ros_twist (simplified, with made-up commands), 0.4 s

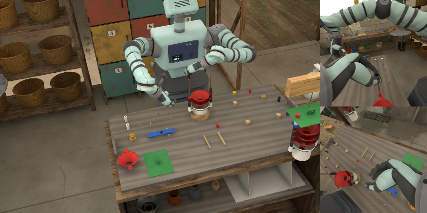R 546 -197 291, -70 53 -48, 65 21 -73, 18, tips 13 24 105, 20 54 105, 5 55 105. L 407 -67 315, -57 -16 -81, -25 97 -1, 6, tips 11 -23 104, 14 -47 105, 6 -38 56. Base. Camera 1873 -493 1306, -78 14 -62, 24 97 -8

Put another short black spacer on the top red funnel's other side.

right_twist: {linear: {x: 0.000, y: 0.001, z: 0.000}, angular: {x: 0.00, y: 0.00, z: 0.00}}
right_gripper: {position: 0.018}
right_thumb: {thumb_x: 0.000, thumb_y: 0.000, thumb_z: 0.000}
right_index: {index_x: 0.000, index_y: 0.000, index_z: 0.000}
right_middle: {middle_x: 0.000, middle_y: 0.000, middle_z: 0.000}
left_twist: {linear: {x: 0.000, y: 0.000, z: -0.011}, angular: {x: 0.00, y: 0.00, z: 0.00}}
left_gripper: {position: 0.000}
left_thumb: {thumb_x: 0.000, thumb_y: 0.000, thumb_z: 0.000}
left_index: {index_x: 0.000, index_y: 0.000, index_z: 0.000}
left_middle: {middle_x: 0.000, middle_y: 0.000, middle_z: 0.000}
cmd_vel: {linear: {x: 0.000, y: 0.000}, angular: {z: 0.000}}
